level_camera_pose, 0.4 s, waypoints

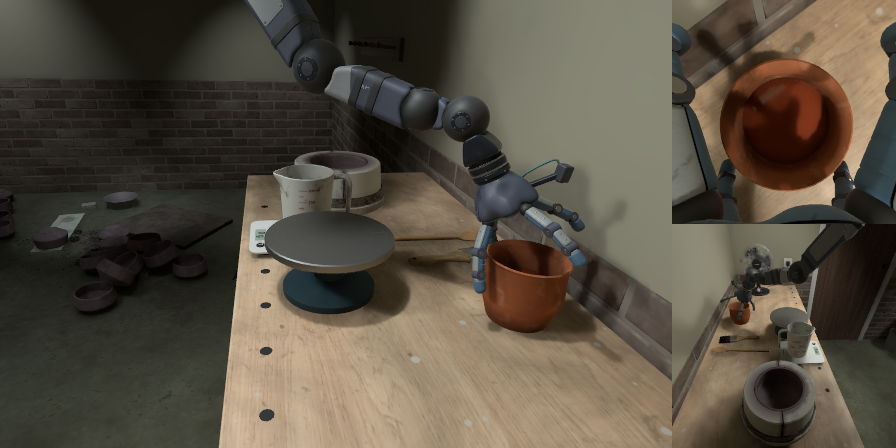R 327 320 621, 49 84 -25, -85 39 -36, 150, tips 0 -101 137, 103 0 136, 0 102 137, -101 0 137. Base. Camera 1229, 1 39 92, 100 -3 0
R582580405549584475415539464150t500500500i500500500m500500500r500500500 B500500500

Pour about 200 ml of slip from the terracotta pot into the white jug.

R583587405549584475415539464150t500506505i493500505m500494504r508500506
